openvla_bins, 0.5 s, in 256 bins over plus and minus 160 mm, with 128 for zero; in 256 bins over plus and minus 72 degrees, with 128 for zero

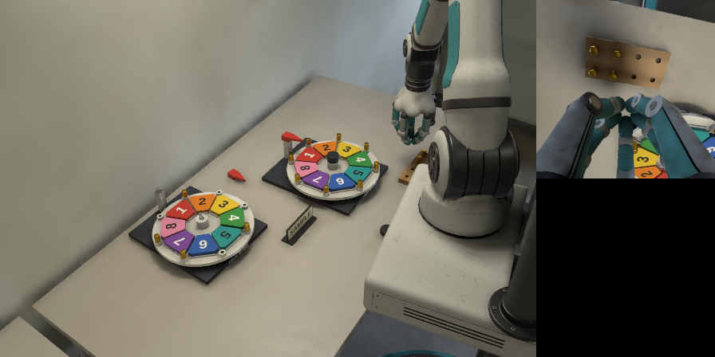R 373 -109 1357, 8 77 63, -98 17 -8, 12, tips 0 -15 147, 12 -4 147, 8 12 148, -7 11 147, -12 -4 147. Base. Camera 912, -7 -77 -63

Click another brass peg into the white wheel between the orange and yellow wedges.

153 150 155 128 128 128 34 128 128 128 129 128 128 128 128 127 127 128 128 127 128 128 128 128 128
